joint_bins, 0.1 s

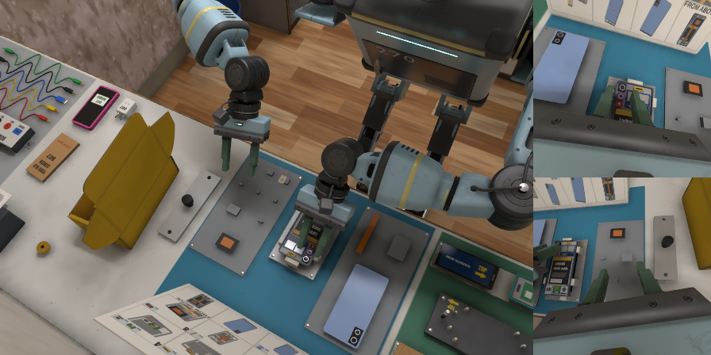R joints 143 62 -120 132 -124 57 68, 515 -242 961, 63 15 -76, 23 -97 0, 50. L joints 109 9 -92 96 -143 87 90, 587 -28 905, 70 0 -72, 0 -100 0, 30. Torso joints 392. Base. Camera 882 154 1836, -37 -33 -87, -50 86 -11

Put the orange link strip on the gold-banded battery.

128 128 128 128 128 128 128 115 129 130 129 131 130 129 128 70 128 128 128 128
